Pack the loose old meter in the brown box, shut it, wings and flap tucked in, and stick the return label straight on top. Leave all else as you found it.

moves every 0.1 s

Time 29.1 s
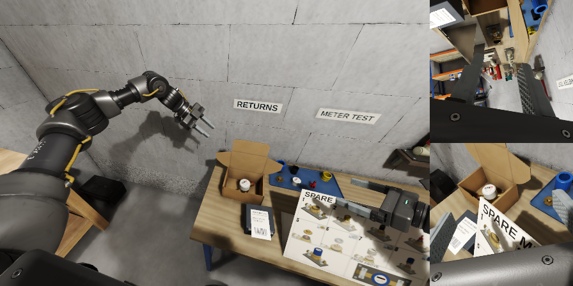C539 R606599318447541574581500558110e661558207 L498589385573567488547463580040e410546341 E514539

L541521514482488507500
L552527517479485509500
L551527516480485508500
L541524509486489506500
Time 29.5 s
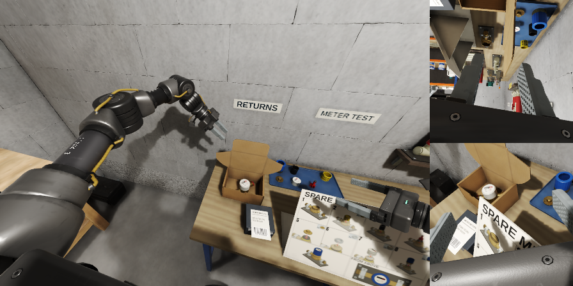C539 R606599318447541574581500558110e660558206 L517599391569570482533492594040e438547346 E514539

L530521502492494503500
L520519498497497501500
L515517497
L514515497
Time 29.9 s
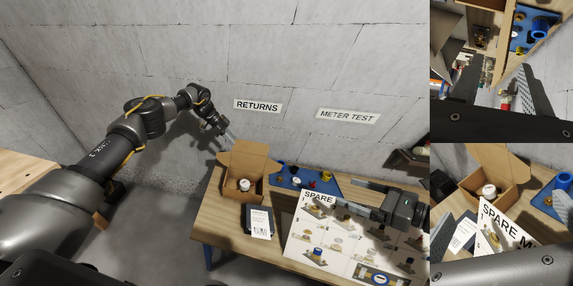C539 R606599318447541574581500558110e661558207 L528608391568571481528500596040e453551346 E514539

L514514497
L513511497500500500500
L510510496
L505506498
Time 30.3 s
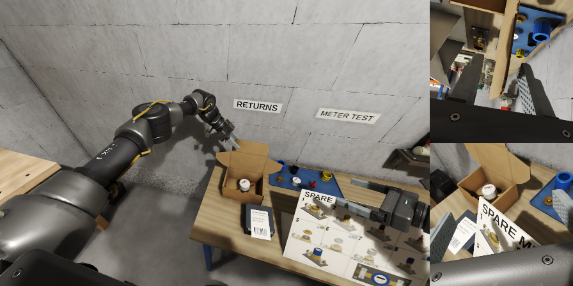C539 R606599318447541574581500558110e660558207 L533613389568571481528500596040e456554346 E514539

hold
hold
hold
L500500500500500500460
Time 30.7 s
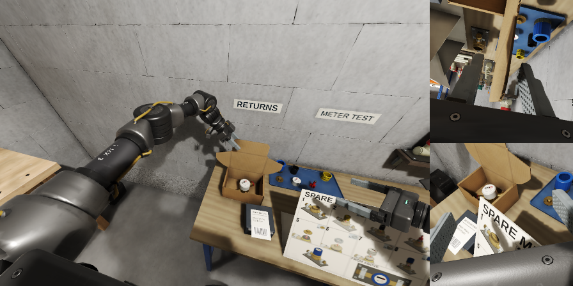C539 R606599318447541574581500558110e661558207 L534614389568571481528500596040e457555345 E514539

hold
hold
hold
hold
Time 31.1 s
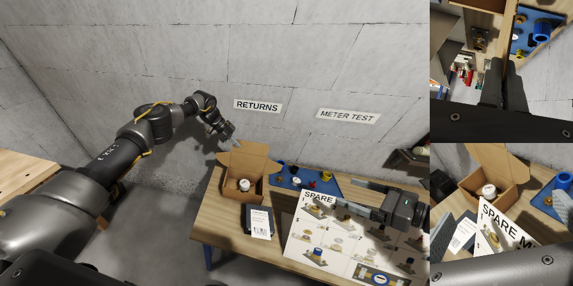C539 R606599318447541574581500558110e661558207 L534614389568571481527500596003e457555346 E514539

hold
L499500499501500500500
L498502495507500498500
L497502492515500496500
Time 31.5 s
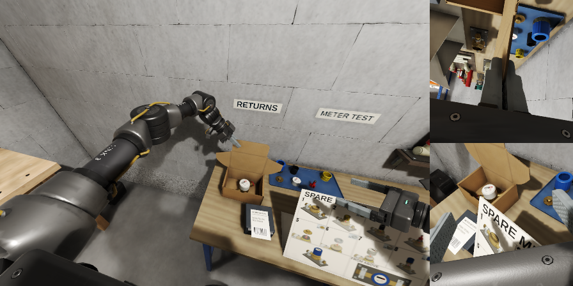C539 R606599318447540574581500558110e660558207 L533614389569571484527496596002e452556346 E514539

L495503490521500494500
L495503489523500493500
L496505488526501492500e449527492
L497506486529501491500e452528488
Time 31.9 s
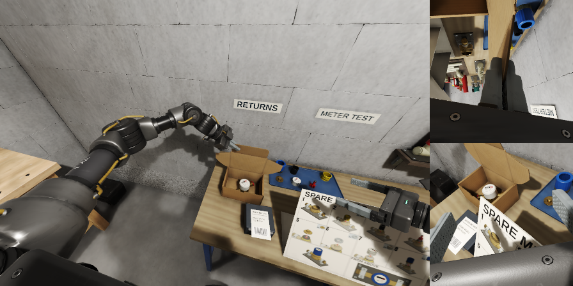C539 R606599318447541574581500558110e661558207 L532614384575566507525462589002e428568345 E514539

L496509484533501490500e455534484
L496510484535501489500
L496512484536501489500
L497513486536500489500
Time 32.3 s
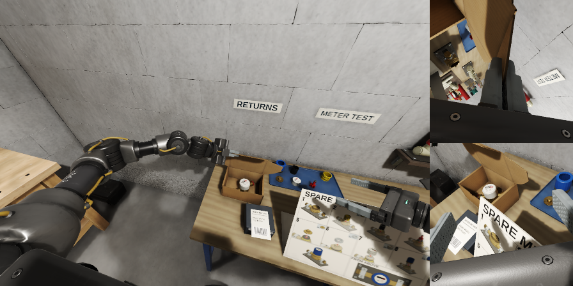C539 R606599318447541574581500558110e661558207 L530618377583543534517420558002e411584337 E514539

L498514489536500489500
L498514491535500489500
L499512495531500490500e504540476
L500511498527500492500e510531482
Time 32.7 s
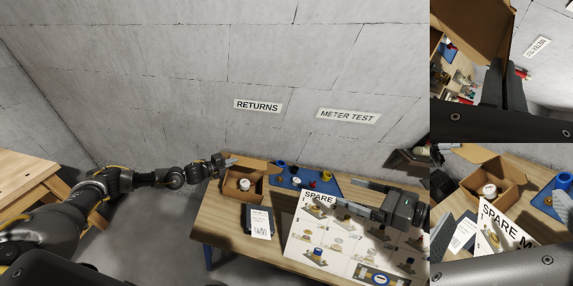C539 R606599318447541574581500558110e661558207 L529623374587509548504401513002e408604325 E514539

L500509500524499493500e513526486
L500508500522499493500
L501507501519500494500
L501506500516500495528
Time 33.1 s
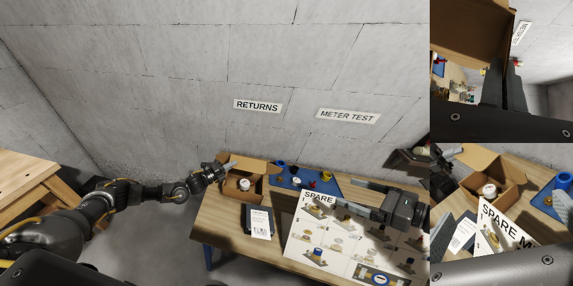C539 R606599318447541574581500558110e661558207 L529627374587483546493403477002e415615319 E514539

L500503500510500497500
hold
L500501500
R499501504499499499500 L498500499498500501500
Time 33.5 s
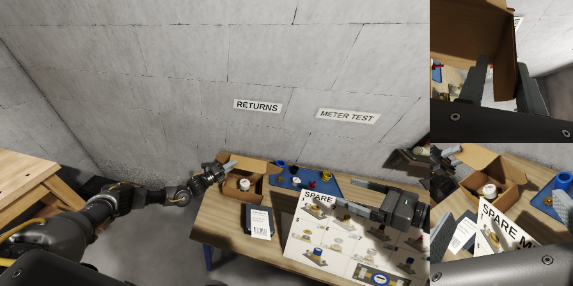C539 R606599318447541574581500558110e661558207 L529628374587479545492404472030e416616319 E514539

R496506523497496496500 L487496497488500503500
R492511544494492493500 L474492495480500507516
R487514554492490491500 L472492498488503513500
R483516554491490490500 L476494503501508517500
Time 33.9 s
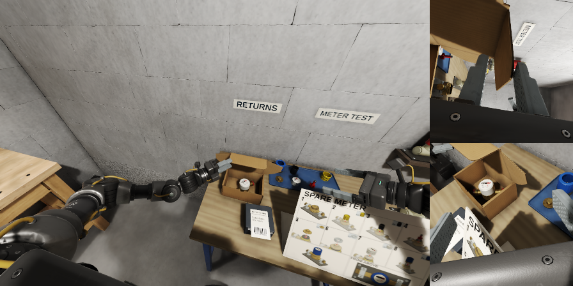C539 R603603333443550565575498566110e660569228 L521625373588497547502401489036e403607321 E514539

R479518551490488488500 L480495508510512520500
R477519546489487487460 L484494510515514522500
R476519542490488488460e470490579 L485495511518515523500
R477520539491489489460 L485496512519515522500
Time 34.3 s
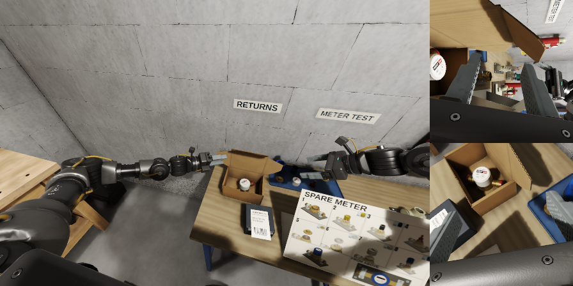C539 R593611354443568546561497579090e650571263 L513623376593518531528410467046e395589327 E514539

R480520535492491490460 L486497512518514522500e500459516
R482520533493492491470 L488496512518515522500e504457516
R484521531494493493500 L491497511518517520500
R486519529495494494500 L494498511518519519500
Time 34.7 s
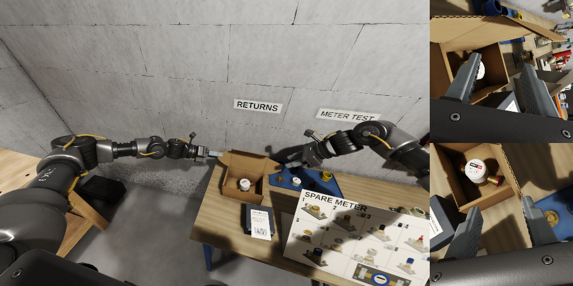C539 R585620368447579530549500587046e633565287 L508622381590540518542435437046e397572334 E514539

R491512518497497496500 L497500511517520518500
R497504507 L500500511516521516500
L502501510516522516500
L504501510517522516500
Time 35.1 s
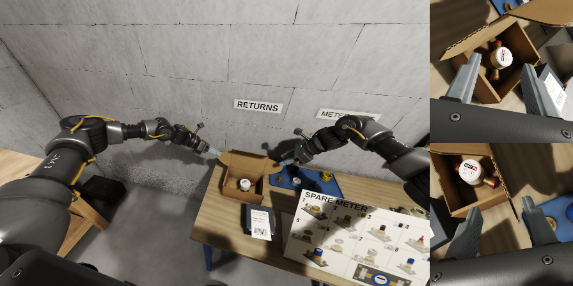C539 R582623373449582526547501588046e626563294 L508622386581559503530463412046e408559341 E514539

L504501511517522516500
L502502512517522516500
L501502513517522516500
L501502512515520515500
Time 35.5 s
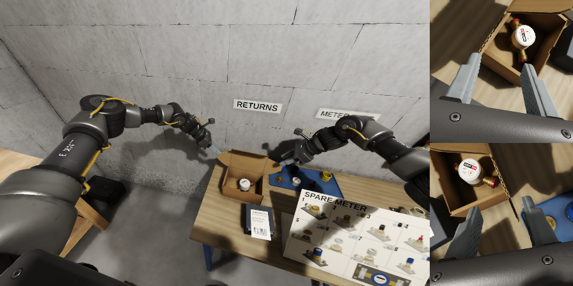C539 R583623373449582527547500588046e626564293 L508623391565576496504492400046e425547345 E514539

L501500507509513510500
L501500502
hold
hold
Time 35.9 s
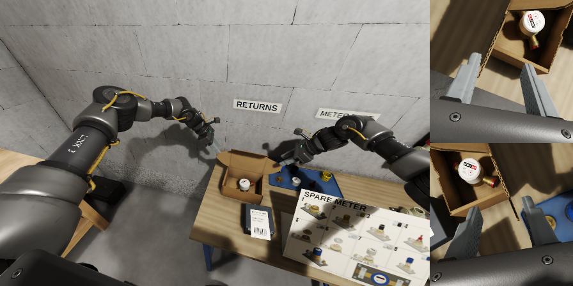C539 R582623373449582527547500588046e625564294 L509623393557582496493500400046e432543346 E514539

hold
hold
hold
L501500499501500500500
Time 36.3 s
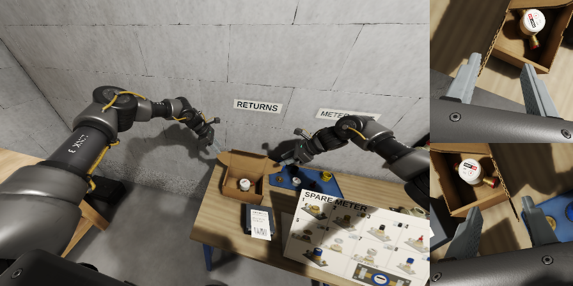C539 R582623373449582527547500588046e626564294 L509623393557582496493500400046e432543346 E514539

hold
hold
hold
hold
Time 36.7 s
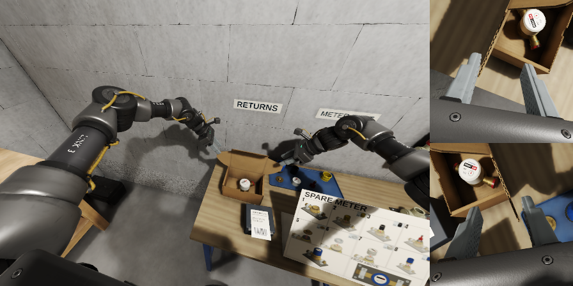C539 R583623373449582527547500588046e626564294 L509623393557582496493500400046e432543346 E514539

R493512505500501499500 L510511503500501500500
R486522509500502499500 L518522506500502500500
R486523510 L518524505
R490518508 L513518503
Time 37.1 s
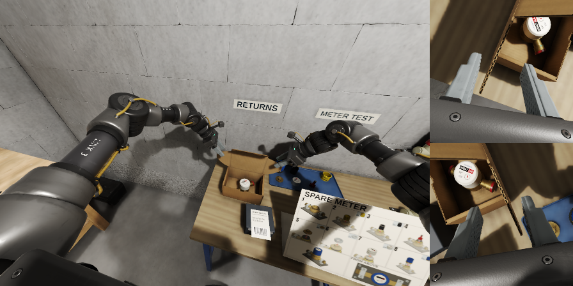C539 R578630376450582527548500588046e621567296 L514630395557582495491500400046e439549347 E514539

R491514505 L510514499500500500500
R491512502501500500460 L509511498500500500460
R495507501501500500460 L505507498500500500460
R498503501500500500460 L502503500500500500460
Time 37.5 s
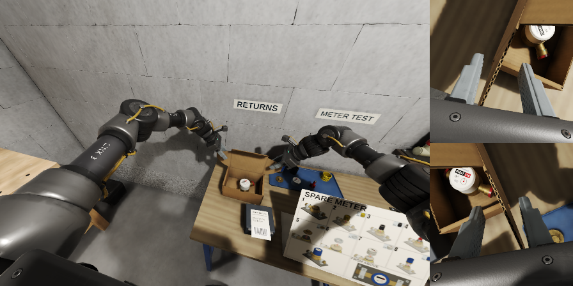C539 R575635378450582528548500588033e619570298 L518635395557582495491500400033e444553347 E514539

R500500501500500500467 L500500500500500500467
L500500500
hold
R500499499500501500500 L500499499501499500500
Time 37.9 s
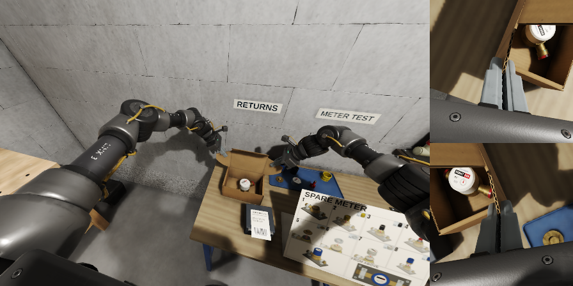C539 R575636378450582528548500588002e618570298 L518636395557582494491500400002e444553347 E514539

R500500498500506500500 L500499498500494500500
R499500497500511500500 L500499497500490500500
R498500497500513500500 L500500496500487500500
R498500497500515500500 L500499496500485500500
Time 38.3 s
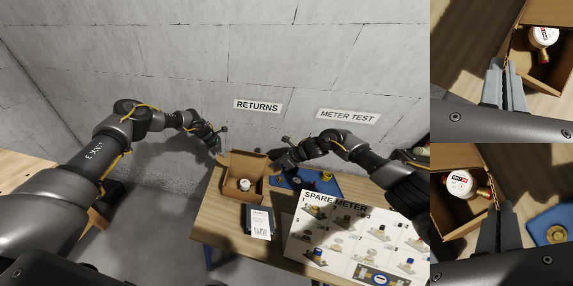C539 R574636377454582534559499581002e622573294 L518636394557582502504501400002e439553347 E514539

R497500497499517500500 L500500496500483500500
R497500496499518500500 L500500496499482500500
R496500496500520500500 L501500495499480500500e491498500
R496499496500521500500 L501500495500478500500
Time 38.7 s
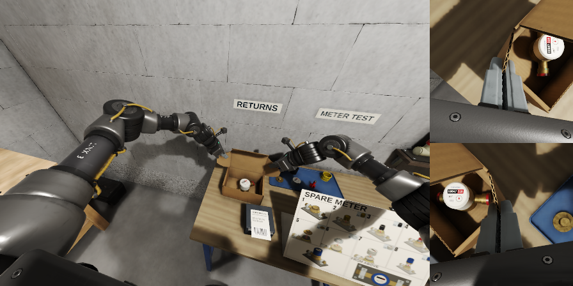C539 R573635375467582547581499558002e626579289 L519635392554582520535500406002e432552346 E514539

R495499497500523501500 L502500494500477500500
R495500498499524501500 L502500495499477500500
R494500498499525500500 L503500495499476500500
R494500498500525500500 L504500495500475500500
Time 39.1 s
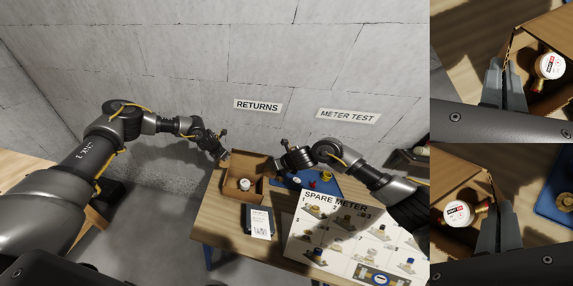C539 R571635375483582555595500530002e624581290 L520635390545582536562500421002e434553347 E514539

R494500498500523500500 L504500495500477500500
R495500499500522500500 L504500496500478500500
R495500500499520500500 L504500497500479500500
R495500500499519501500e478494516 L504500498500481500500
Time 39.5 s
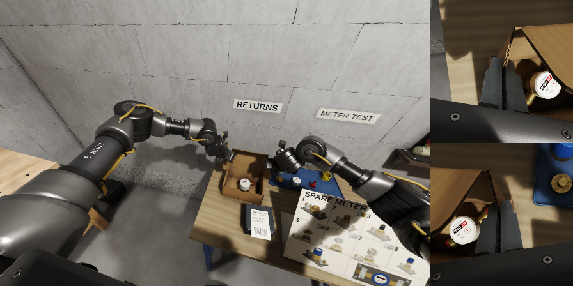C539 R569635374502582558600500497002e616582296 L521635388531582549584500446002e443554347 E514539

R496500500500517501500e481488515 L504500498500483500500
R496500500500515500500e482485515 L503500498500485500500
R496500500500514500500e482486514 L503500498500486500500
R497500500500512500500e483487512 L503500498500488500500
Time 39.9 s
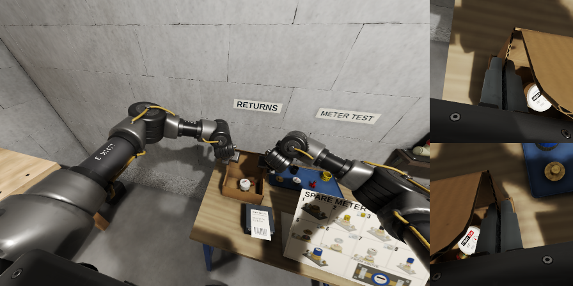C539 R567635374515582556596500474002e607576303 L523635388519582555595500468002e453555346 E514539

R497501497504507499500e493489506 L501501496504493499500
R497502493508503498500e502493501 L499502493508498498500
R497504490511500497500e505498498 L497504491511500497500
R497505489513500496500e504505497 L497505490513500496500
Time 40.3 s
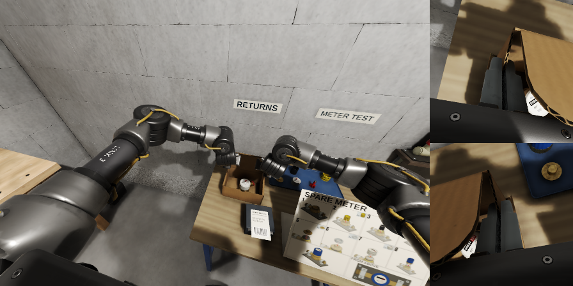C539 R566636372521574563595501468002e606573304 L522636385517575564597500474002e454557346 E514539

R497506488515500495500 L497507489515500495500
R496508488517500495500 L496508488517500495500e502515500
R496509488518500495500e500522493 L496509487518500495500
R496510489517500495500e498515496 L497510488517500495500
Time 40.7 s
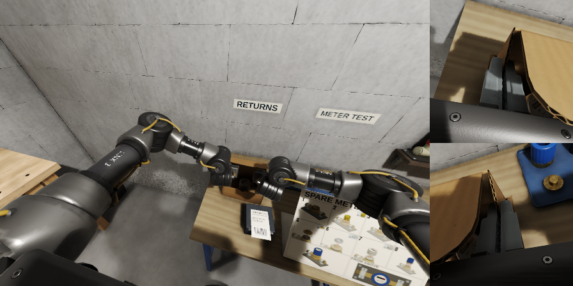C539 R564640367527552581595502468002e607582301 L521640380523552583596499474002e456566345 E514539

R497510490515500495500e493504502 L497510490515500495500
R497509492514500495500e487498506 L497509491514500495500
R498508493512500496500e485499507 L498508493512500496500
R498506495509500497500 L498507494509500497500
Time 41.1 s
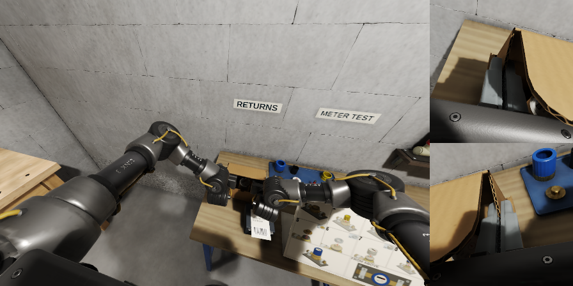C539 R563643363529534590595502468002e602581303 L520643376526534591596498473002e460570343 E514539

R499503497505500498500 L499504496505500498500
hold
hold
hold
R500499500500500500520
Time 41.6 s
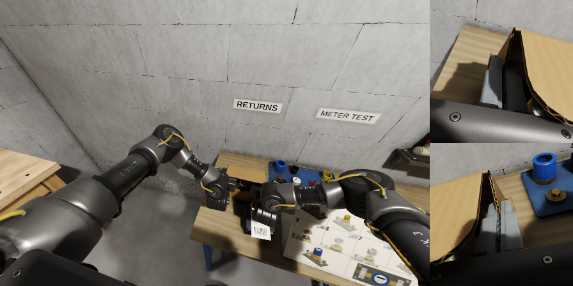C539 R563644363529529591595502469002e600582304 L519644376526529592596498474002e461572343 E514539

hold
hold
hold
hold
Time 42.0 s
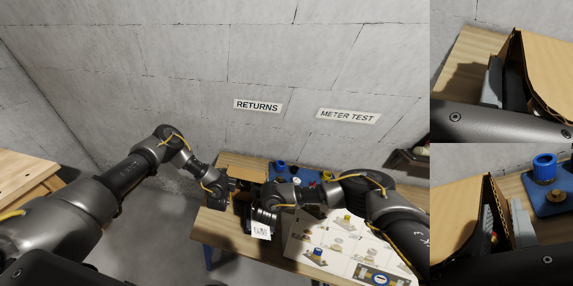C539 R563644363529529591595502469022e600581304 L519644376526529592596498474002e461572343 E514539

hold
R498499494
R494496484
R492494476499500501478
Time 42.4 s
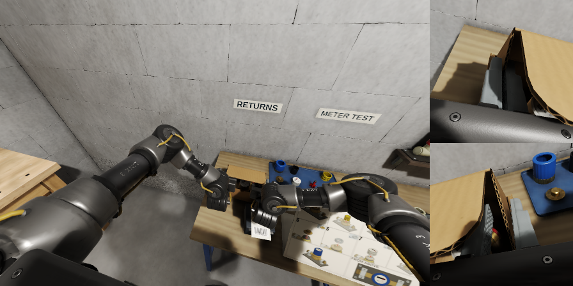C539 R562643360529529591595502469022e603585301 L520644376526529592596498473002e462572343 E514539

R490494474497498502500
R486496475493493505500
R479499476487486509500
R476497477482481511500
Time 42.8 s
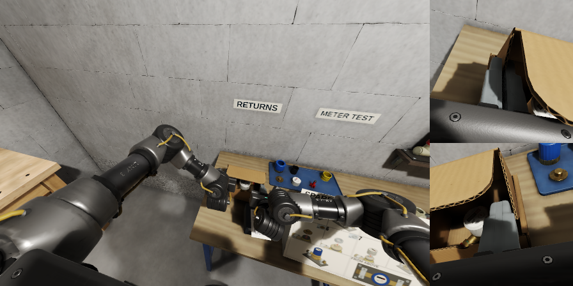C539 R556642349517541589597507478000e611590296 L519644376526529592596498473002e462572343 E514539

R477492479481480510500e515442512
R480483480481479506500e519435509
R483474481481477503500e524441498
R486470486482476501500
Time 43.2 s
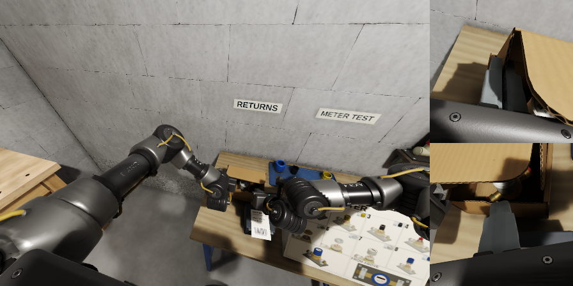C539 R546633339483567572598514510000e622562297 L520644376526529592596498473002e462572343 E514539

R490470495484475499500
R494472508489474497500
R499476522494472494500
R502480532497471493500
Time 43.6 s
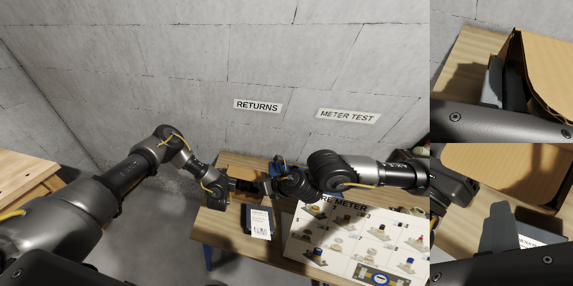C539 R544623343465577554590512541000e627553293 L519644376526529592596498474002e461572343 E514539

R504483536498471492500
R505491538499475492500e488483509
R506503541499481493500
R506517544498486493500
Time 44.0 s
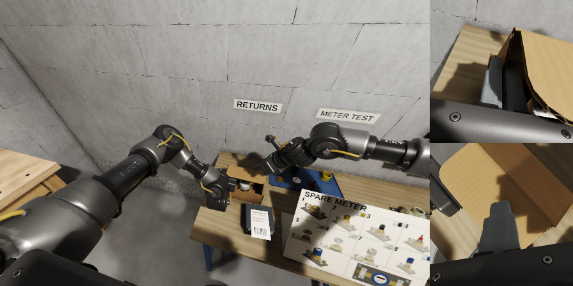C539 R546620359458583537571505571000e623548296 L519644376526529592596498474002e461572343 E514539

R506527547498490493500
R506530545498493494500
R505530539499495494500
R503525525500497496500
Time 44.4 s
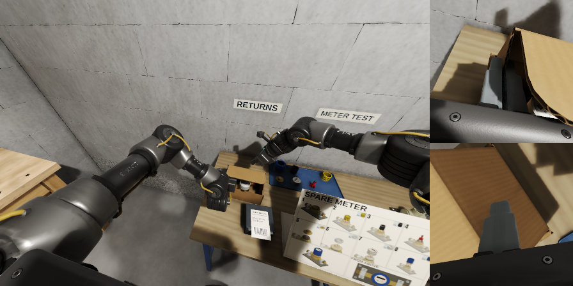C539 R549632378461587529561501579000e606552306 L519644376526529592596498474002e461573343 E514539

R500519508500499498500
R498514495500500499500
R497511489
R497509490 L500500500500500500520
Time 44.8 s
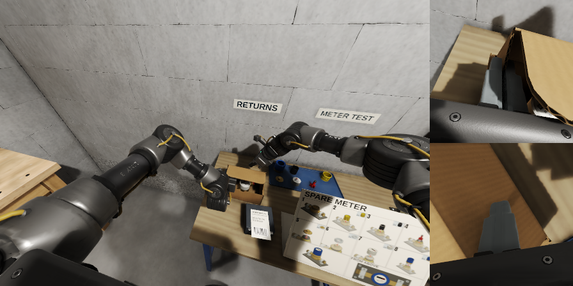C539 R548639378462588528560500580000e604556307 L519644376526529592596498474002e461572343 E514539

R498504495
hold
hold
hold
hold
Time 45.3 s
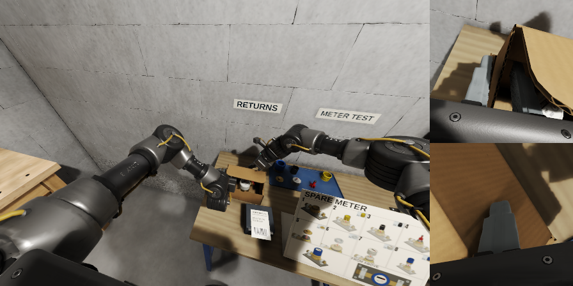C539 R548640377462588529560500580000e605557307 L519644376526529592596498473022e462572343 E514539

L498498494
L496495483
L491493478499501500478
L486492481497501501500
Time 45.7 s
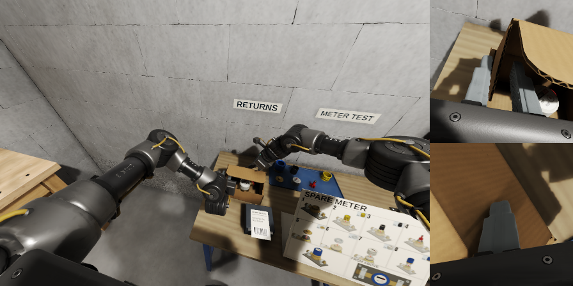C539 R548640377462588529560500580000e604557307 L518643370526530592596498473022e454577343 E514539

L478491490493501502500
L467491501488501504500
L464490508485504506500
L470488507485508507500e465445509
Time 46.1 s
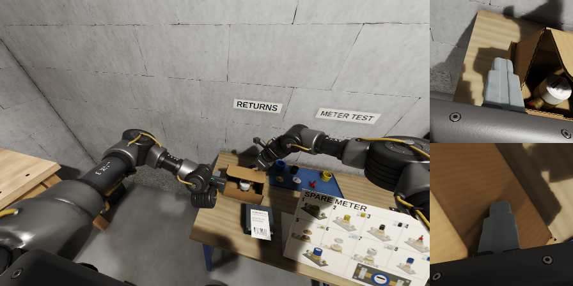C539 R548640377462588529560500580000e605557307 L505639369527546585595499470000e435574344 E514539

L484485502487513508500e473436506
L497483497489518508500e468447500
L505481494491522507500
L509478492492525507500
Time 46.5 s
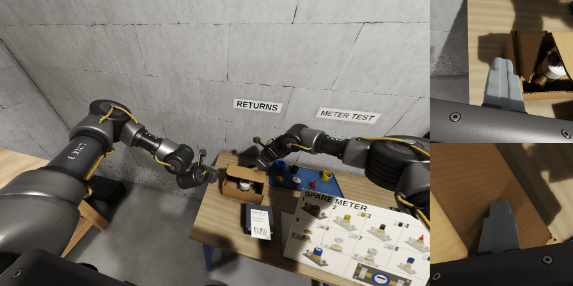C539 R548639377462588528560500580000e604556307 L502632368539562568585503448000e422551345 E514539

L511477490491527507500
L511477490490527508500
L513477489491527508500
L522482487493525505500e505478498
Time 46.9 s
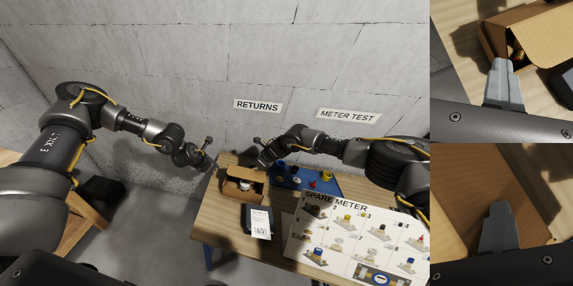C539 R548639377462588529560500580000e605556307 L508621363554576537554502416000e416536342 E514539

L533490485495523502500e517490503
L546497484498521498500e527503507
L556502481501520495500e534513509
L559503481502518493500e538516508
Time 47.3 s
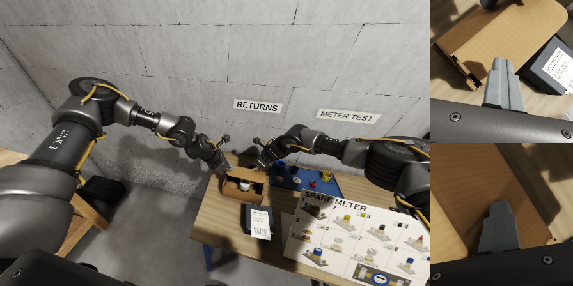C539 R548640377462588528560500580000e605557307 L525620357564575519529500404000e426538345 E514539

L555503482502516494500
L533501489501510496500
hold
hold
